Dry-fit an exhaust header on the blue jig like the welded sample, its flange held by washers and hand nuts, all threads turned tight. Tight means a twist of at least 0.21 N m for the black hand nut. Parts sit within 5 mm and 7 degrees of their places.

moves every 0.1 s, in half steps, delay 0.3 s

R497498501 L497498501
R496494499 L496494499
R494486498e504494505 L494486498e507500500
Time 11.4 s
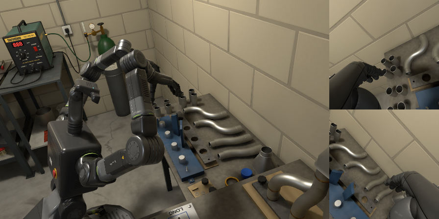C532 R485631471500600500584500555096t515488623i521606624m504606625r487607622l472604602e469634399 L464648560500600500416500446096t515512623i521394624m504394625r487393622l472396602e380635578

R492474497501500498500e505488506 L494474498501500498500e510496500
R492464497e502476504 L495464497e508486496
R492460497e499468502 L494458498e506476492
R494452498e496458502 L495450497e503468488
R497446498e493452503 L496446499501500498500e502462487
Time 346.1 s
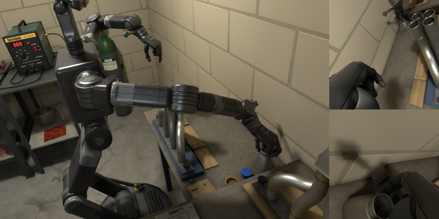C532 R586698450499600501583501444040t515519624i524574625m506574625r490540564l478540558e504610430 L473627572500600502411499546031t515485624i515422625m506456574r490460566l478461560e391582632

Rt503527493i498484497m500486496r500500497l501501498
Rr500500497l500500498
R498494499l500500498
R497484501r500501497l500500498
R494468501
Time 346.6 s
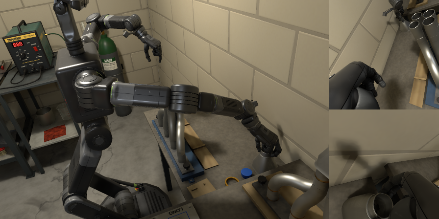C532 R586698450499600501583501444039t515520624i524574625m506574625r490540560l479540555e504610430 L473627572500600502411499546031t515485624i515422625m506456574r490460566l478461560e391582632

R488450507t503532490i498483496m499485495l500501498
R477438513498500499500t504536488i498481495m499483494r499501499e494466467
R462424520498496496500t504539485i497479494m499481493e492460456
R454416524496494495500r500501499l500501499
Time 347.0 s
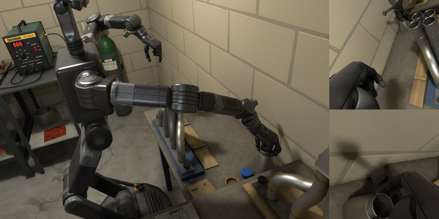C532 R585695450499600501583501444039t515519624i524574626m506573625r490541557l479540552e504607428 L474628572500600502411499546031t515485624i515422625m506456574r490460566l478461560e391582632

R448408530496492492500t504539486r500502499
R442408535496490492500
R438406538497490493500
R436408536496492495500
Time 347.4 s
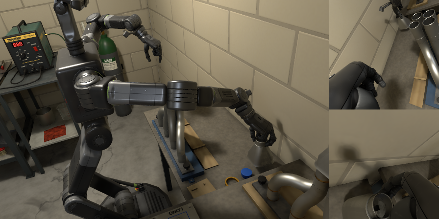C532 R578680454502600499584497447038t515520624i524574626m505572625r490542556l478542551e502597419 L473627572500600502411499546031t515485624i515422625m506456574r490460566l478461560e391582632

R435410538496492495500
R434410540496492495500
R431412540498492496500
R431414540497494498500
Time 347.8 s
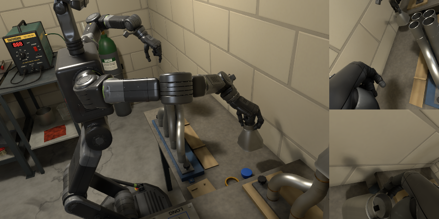C532 R566663461508600496587491452038t515520624i523574626m505572625r490543556l478542551e498587413 L473627572500600502411499546031t515485624i515422625m506456574r490460566l478461560e391582632

R430416542498494499500
R429416544498494499500e489452512
R426420544e490450518
R425420546e490448522
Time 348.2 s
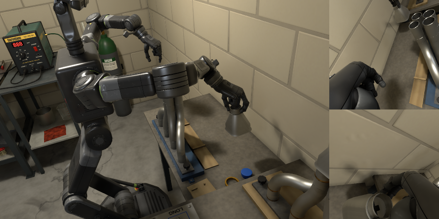C532 R553646469511599495589488457038t515520624i523574626m505572625r490543556l478542551e495579411 L473627572500600502411499546031t515485624i515422625m506456574r490460566l478461560e391582632

R424424547501498503500e488444528
R422426546e487444533
R418428548501498503500e488448535
R418432548502500504500e488452538
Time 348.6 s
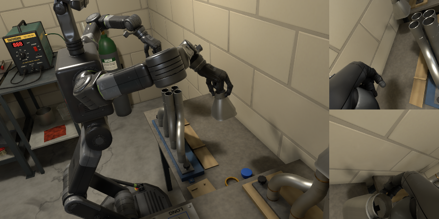C532 R539631477512599495590487459038t515520624i523574626m505572625r490543556l478542551e493569415 L473628572500600502411499546031t515485624i515422625m506456574r490460566l478461560e391582632

R417438550503502507500e487452544
R416442552503502507500e479440551
R412450554503502507500e466428557
R411456553504504508500e465434558
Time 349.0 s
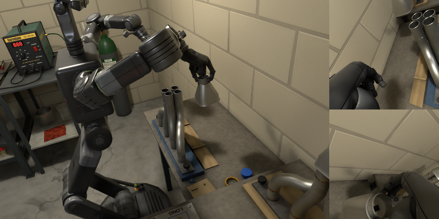C532 R523618487510599496591489459038t515520624i523574626m505572625r490543556l478542551e491559423 L473627572500600502411499546031t515485624i515422625m506456574r490460566l478461560e391582632

R413470552503504509500e469450559
R421484548503504509500e465452558
R434504540503504507500e471464553
R449516528504504505500e485480543
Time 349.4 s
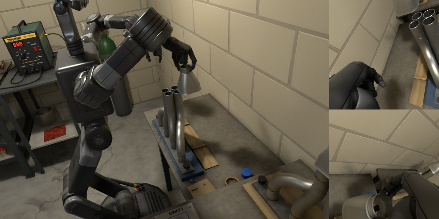C532 R506609498506600498590494457038t515520624i523574626m505572625r490543556l478542551e485547434 L473628572500600502411499546031t515485624i515422625m506456574r490460566l478461560e391582632

R467524516504502505500
R484524506502502504500t503539486i498478494m501483494
R494516501
hold
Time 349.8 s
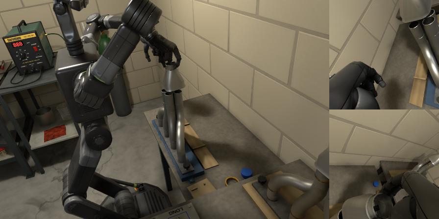C532 R493611506502600499589498455038t515520624i523574626m505572625r490543556l478542551e481542443 L473627573500600502411499546031t515485624i515422625m506456574r490460566l478461560e391582632

hold
hold
R499496497502500501500
R502500494
